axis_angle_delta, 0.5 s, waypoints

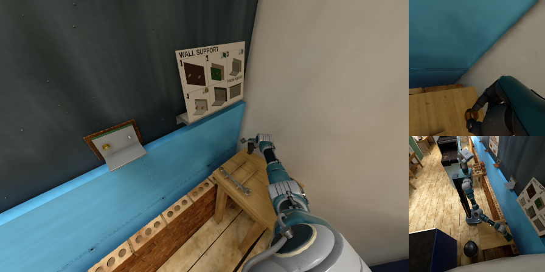R 514 -647 860, 0 0 -100, 82 -57 0, 5, tips 15 33 124, 15 61 125, 7 44 66, -10 41 58, -21 41 53. Base. Head -32 40. Camera 125 -51 1541, 65 -40 -65, -53 -85 0

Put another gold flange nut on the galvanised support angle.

position: 1.0 4.0 4.0; rotation: -0.29 -0.18 0.94 23.3; gripper: 0.0; thumb: 0.1 1.5 -0.5; index: 0.2 -1.4 -0.4; middle: 0.0 0.1 -0.4; ring: 0.0 0.1 -0.2; little: 0.0 0.1 -0.1
base: 0.0 0.0 0.0
head: 0.1 0.0
